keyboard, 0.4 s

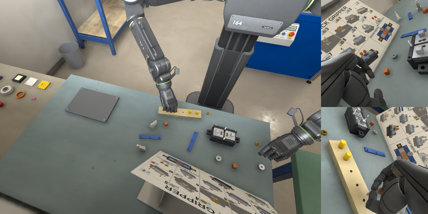R 40 634 400, 0 100 0, 39 0 -92, 0, tips 14 31 90, 16 44 92, 5 37 57, -8 34 51, -18 34 46. L 367 597 189, -21 98 -6, 87 22 44, 13, tips 14 -21 91, 14 -58 91, 5 -37 63, -8 -34 55, -18 -33 50. Base. Camera 677, -1 84 54, 100 1 0

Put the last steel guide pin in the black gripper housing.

R> d64 r18 s37 q1
